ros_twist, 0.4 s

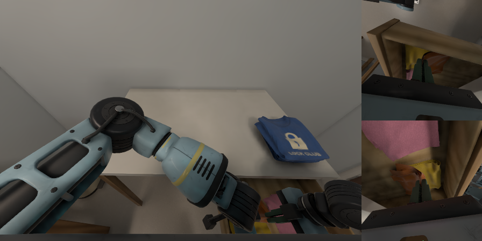R 250 -298 781, -3 35 -94, -100 0 3, 4. L 243 -195 786, -6 -34 -94, 100 -1 -6, 3. Base. Head 0 46. Camera 202 0 1290, 70 0 -72, 0 -100 0

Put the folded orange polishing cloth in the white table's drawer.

right_twist: {linear: {x: -0.016, y: 0.000, z: -0.020}, angular: {x: -0.02, y: 0.04, z: 0.00}}
right_gripper: {position: 0.006}
left_twist: {linear: {x: -0.015, y: 0.002, z: -0.021}, angular: {x: -0.01, y: 0.03, z: 0.00}}
left_gripper: {position: 0.006}
cmd_vel: {linear: {x: 0.000, y: 0.000}, angular: {z: 0.000}}
head: {pan: 0.00, tilt: 0.00}
